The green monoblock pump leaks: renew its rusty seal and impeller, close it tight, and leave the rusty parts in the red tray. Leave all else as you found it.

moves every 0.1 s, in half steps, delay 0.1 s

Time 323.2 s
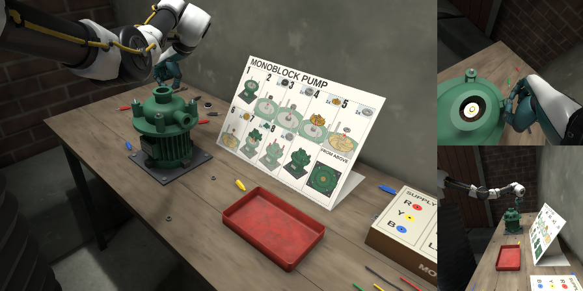C535 R461603472500600491421506561003t519534606i518558607m506545563r490542556l478541551e454550390

R500498498499554496500t500501499i500499499
R500500498500574494500t500498500i500502500
R500500498500588492500t500496501i499504500
R499498496500596492500t500495500i499504500
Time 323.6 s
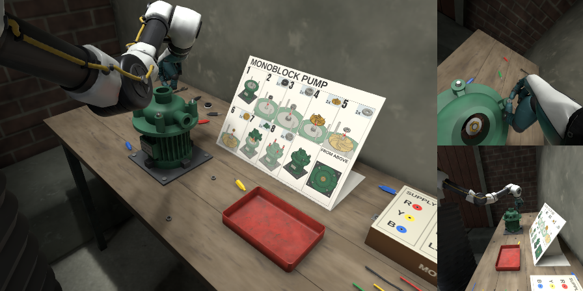C535 R462603472500600491453508588004t519533606i518559607m506545563r490542556l478541551e454560382

R497496497500602490500t500497500
R497496497500610490500i500502500m500499504r500498502l500499502
R497496495500616490500t499501500i500502500m500499506r500498506l501498505
R497496495501618488500t499505500i501496500m500499511r500499510l501498509
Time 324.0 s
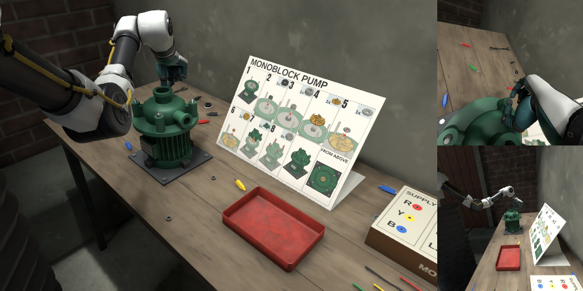C535 R462604471499600491526509596009t519529606i518563607m506544565r490541557l478541552e445570376

R497496497499620487500l501499507
R497494497499612487500t499504500
R496494499501590488500t500499500i499500500
R496494499500554492500t501502498i500497498m500500499r500500499l500500499
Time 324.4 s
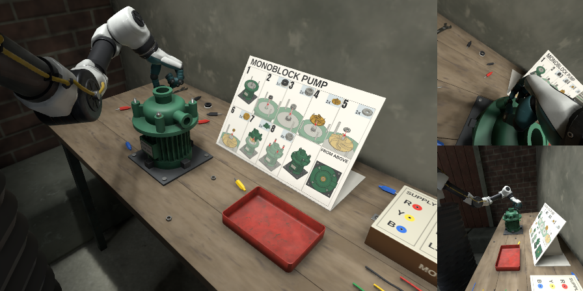C535 R462603471499600491589505546004t517533607i519559607m506544574r490541566l479539560e430566383

R499496498500498498500t501506497i501494497m500500497r500500497l500500497
R501496496499448504500t501509496i502492496l501500497
R501498496498410508500t500507497i501494497m500500497r500500497
R500498498500390510500t500508496i501493497m500500497r500500497l501501497
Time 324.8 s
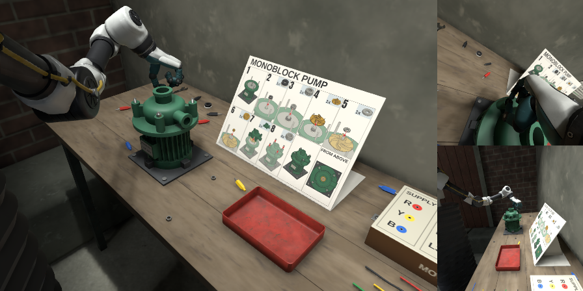C535 R461603471500600491583505555003t518533606i519558607m506544572r490541564l479539557e429565384

R500498498501380511500m500500497
R500498498501382511500m500500497r500500497l500500498
R500498500501384511500m500500497r500500497l500500498
R500498500500390510500
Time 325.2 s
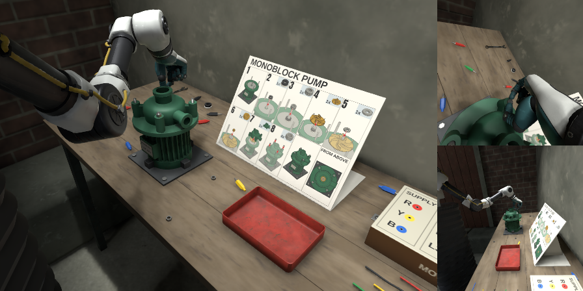C535 R461603472500600491513509599002t518534606i519558607m506544568r490541560l479540554e443570376

R498498500501398511500m500500497r500501497l500501498
R498498500501402511500
R498498500502414509500
R500498502500426506500m500501498r499501499l500501499
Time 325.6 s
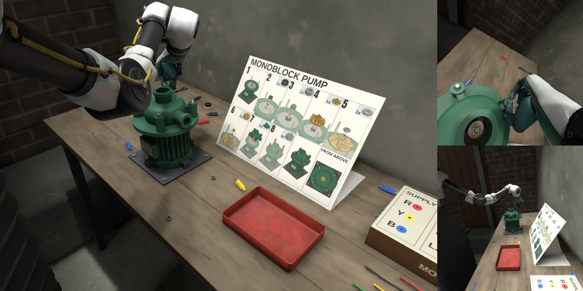C535 R461603472500600491443508582002t518534606i519558607m507544564r491541557l479541552e454561381

R500498500501464504500t500504498i500496498m500501499
R498496500500514500500t499500500i500499500m500500501r500500501l500500501
R500498498501556496500t499498500i500502500r501499501l500499501
R499498496500580492500t499495501i500504500
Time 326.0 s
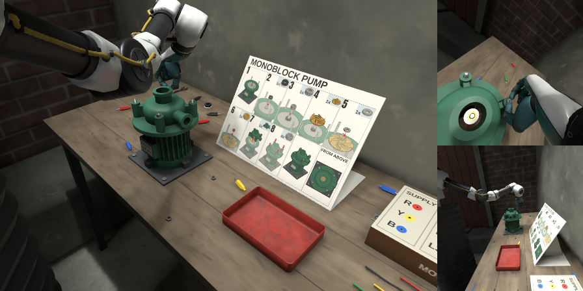C535 R461603472500600491434507575003t519534606i519558607m506544564r490542557l478541552e454554386

R497498495500592492500
R497496497500600492500t500498500
R499496498500606490500i500502500m500499504r499500503l500500502
R497496497501612488500m500500506r499499504
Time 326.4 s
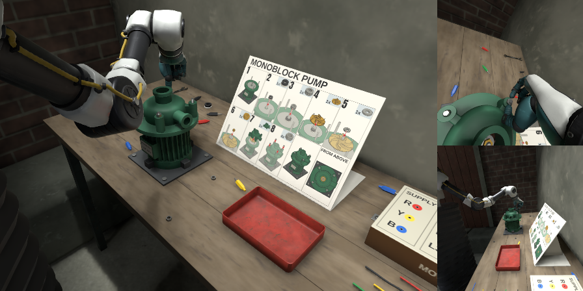C535 R462603472499600490496510599009t518529606i518562607m506544565r491541558l478540552e450567376

R497496495501616488500t500503500i500497501m500500509r499499508l501499507
R497494495501618488500t500505501
R497494497499618487500i500496500
R497494497499600489500t499500500i500499500
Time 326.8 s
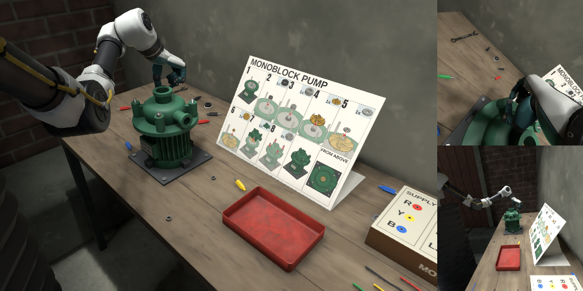C535 R462603471499600491573507568004t518532607i518560608m507544574r490540566l479539559e435569379

R497494497500574490500t500502498i500497498m500500499r500500499l500500499
R499496498499526496500t501505496i501494496m500500497r500500497l500500497
R499496498500472502500t501508496i501492496
R500496498500426506500m500500497r500500497l501500497
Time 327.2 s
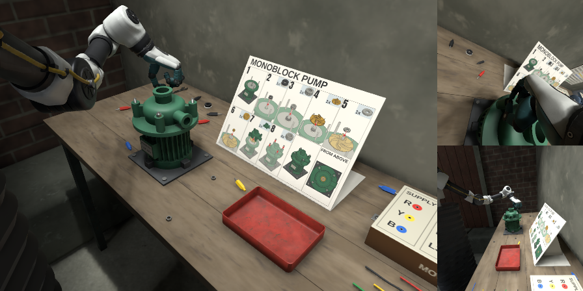C535 R461603471500600491593504537002t518533606i519558607m507544572r490540564l479539558e428562387

R500498498500398508500t501509497i502492497m500500497r500500497
R500498498500384510500t501509496m500500497l501501498
R500498500500382510500m500500497r500500497l500500498
R498498500501384511500m500500497l500500498
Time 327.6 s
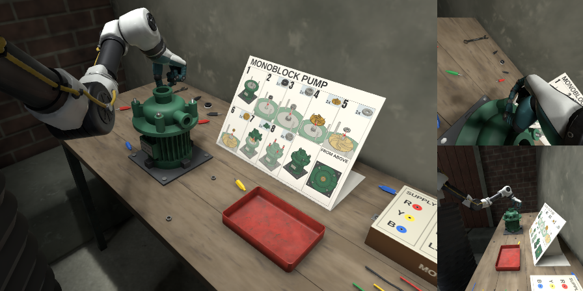C535 R462603471500600491544509589002t518534606i520557607m507544569r490540561l479540555e437570378

R498498500501386511500i500492496m500500497r500501497l500500498
R498498500500394510500
R498498500500400508500m500500497r500501498l500501498
R498498500502406509500
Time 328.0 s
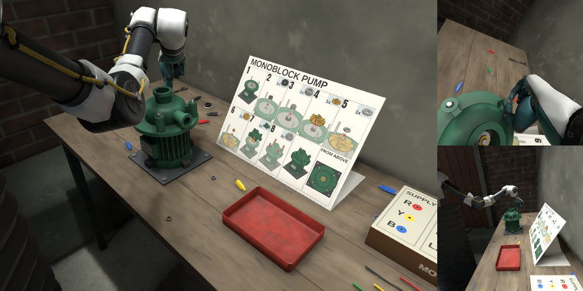C535 R461603472501600490466509593002t518534606i518557607m507544565r490540558l479540553e451566378

R498498500502420509500
R498498500500440508500t500507497i501494497m500501499r500501499
R498498500501488502500t500502499i501498499m500501500r500501500
R500498498500536498500t500499500i500501500m500500501r500500501
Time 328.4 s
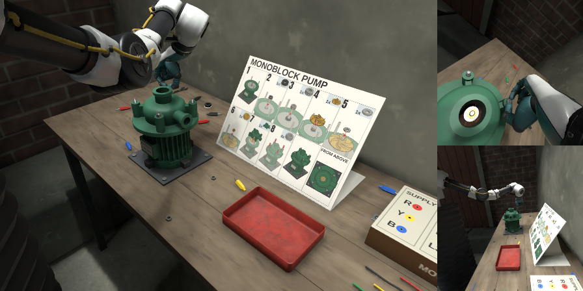C535 R461603472500600491425506566002t519534606i518557607m507545563r490541557l478541551e454552388

R501500496500570494500t499497500i499504500r500499501
R499500496500588492500t499495500i499505500
R497498495502598492500
R497494495502602490500t500499500i500503500m500499503r500500502l500500502
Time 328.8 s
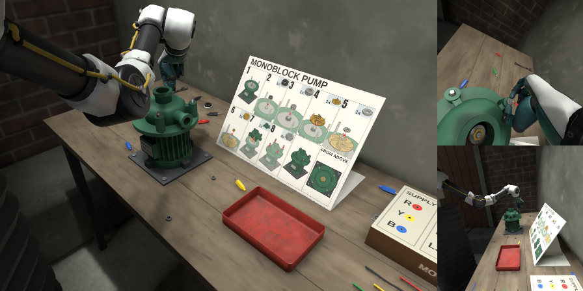C535 R462603472500600491469509595008t518530606i518562607m507544564r490540558l478541551e453563379

R497494497500608490500t500501500m500500506l500499503
R497496497499614489500m500499507r500501504l501498504
R497498497499618487500t499505500i500496500m500500507r500500507l501499507
R497496497499618487500
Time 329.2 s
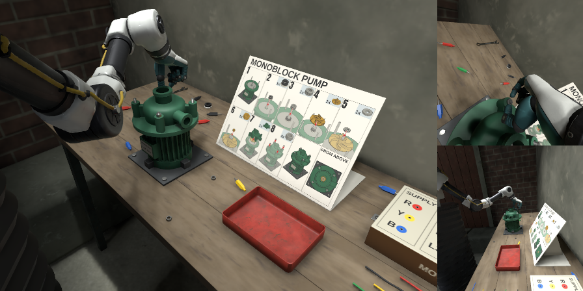C535 R462603471499600491547509588008t518530606i518564607m507543571r490541561l479539555e441570376

R497494497499610487500t499504500i500496500l500500503
R497494497500590490500t500498500i500496500
R497496497500560492500t501500499i500499500
R499496496499530496500t501504498i501496498m500500498r500500497l500500498
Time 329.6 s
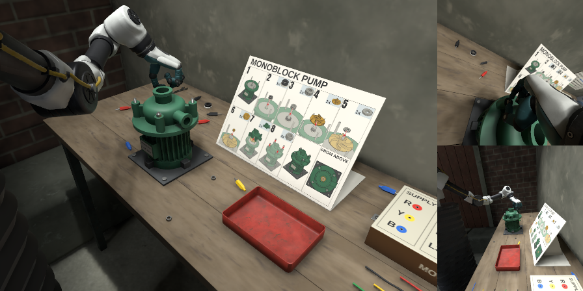C535 R462603471499600492594503535004t517532606i518559608m507543574r490540566l479539559e429563385

Rt501508496i501494496m500500497l501500497
Ri501494496m500500497r500500497
Rt500509496i501492496m500500497r500500497l501501497
R499496498500490500500m500500497
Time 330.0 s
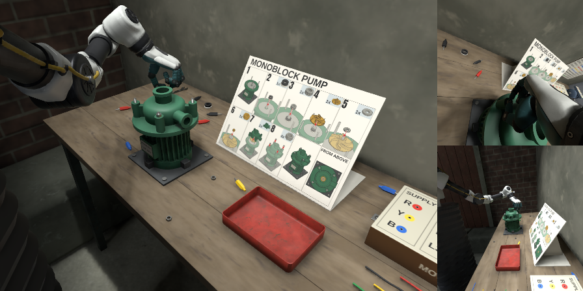C535 R461603471500600491596502527002t518534606i518558607m507543571r491540563l479539557e427560388

R499496498500468502500m500500497r500500497l500500498
R499496498499440506500t501509496m500500497r500500497l500500498
R500498500500410508500m500500497l500500498
R500498500501390511500m500500497r499501497l500501498
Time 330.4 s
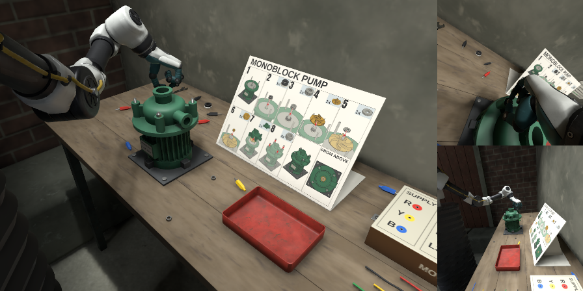C535 R462603471500600491583505555002t518534606i518558607m507544567r491540559l479540554e429565384

R500498500501382511500
R498498500500382510500m500501498l500501499
R498498500500386510500
R498498500501392511500t500510495m500501498r500501499l500501499
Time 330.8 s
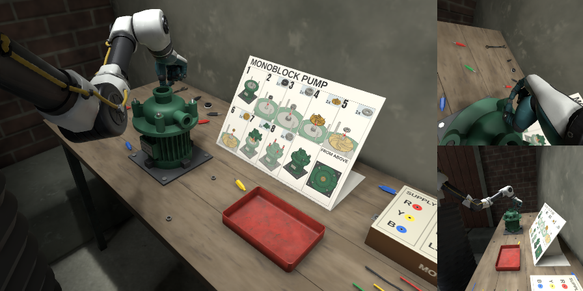C535 R462603472500600490513510599002t519534606i518558607m507544564r490541557l479541552e443570376

R498498500501398511500
R498498500501402511500
R498498500502412509500r500502499
R498498500500430508500
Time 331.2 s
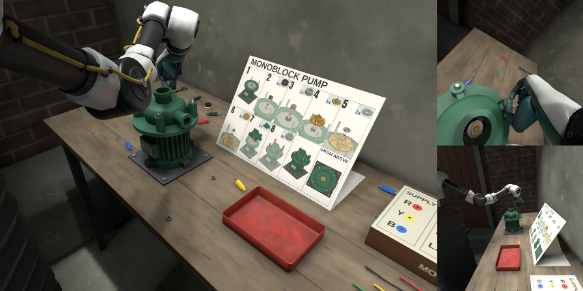C535 R461603472500600491442508581002t519534606i518558607m507545563r490542556l478542551e454561381

Rt500505498i501496498r500501500
R498496500500514500500t499500500i500499500r500499500
R500498498501556494500t500498500i500502500
R501498496500580492500t499495501i499505500r500499500
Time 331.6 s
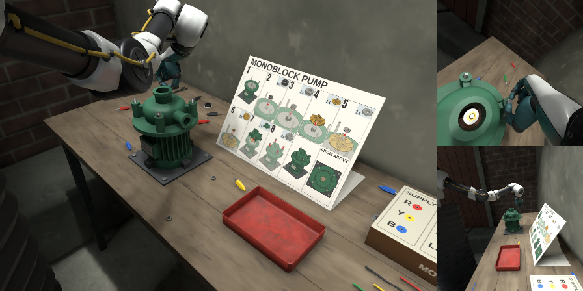C535 R461603472500600491434507575003t519533606i518558607m507545562r490543556l478542551e454554386

R499498496500594492500t500496500
R497496497500600492500t500498500
R497496495500606490500i500502500m500499505r500500503l500498504
R497496495500612490500t499501500m500499506r500499503l500499503
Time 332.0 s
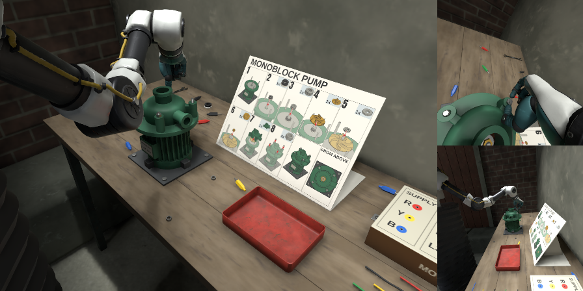C535 R462603472500600490496509599009t519529607i518562607m507545563r490542556l478542551e450567376

R497496495501616488500t499504500i500497501m499499511r500498509l501498508
R497496497501618488500t499505500i500496501
R497496497499618487500t500505500i501495500
R497494497499600489500t500499499i500499499
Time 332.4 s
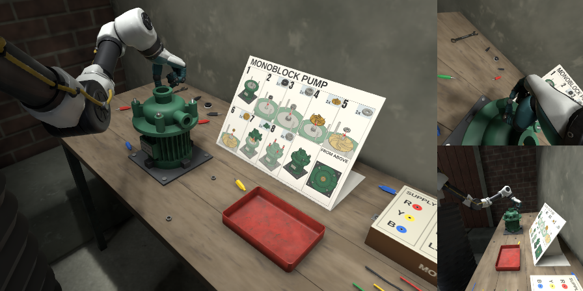C535 R462603471499600491573507568004t517532607i518560608m506543574r490540565l479539559e435569379

R496494499500574490500t501502498i500498498m500500499l500500499
R499496498499524496500t501505497i501495497m500500497r500500497l500500497
R499496498500472502500t501509496i502492496l501500497
R500496498500428506500m500500497r500500497
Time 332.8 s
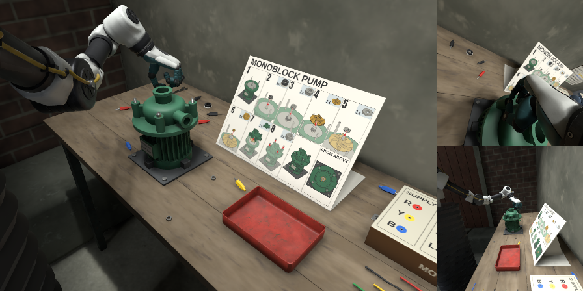C535 R461603471500600491593504537002t518534605i519558607m506543572r490540564l479539558e428562387

R500498498500398508500t501509496i501492496m500500497r500500497l501501497
R500498498500384510500i501492497m500500497
R500498500500382510500m500500497r500500497l500500498
R500498500500384510500m500500497r500500497l500500498
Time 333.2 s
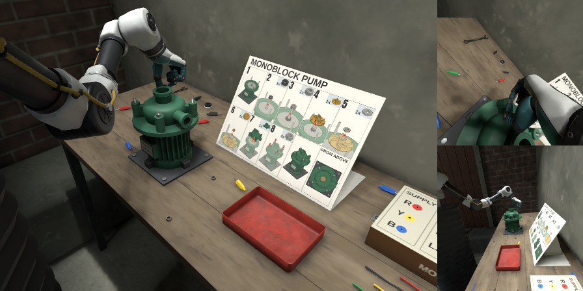C535 R461603471500600491543509590002t518534606i519558607m506543569r490540561l479540555e437570378

R498498500501388511500
R498498500501394511500m500500497r500501498l500501498
R498498500501398511500
R498498500500406510500
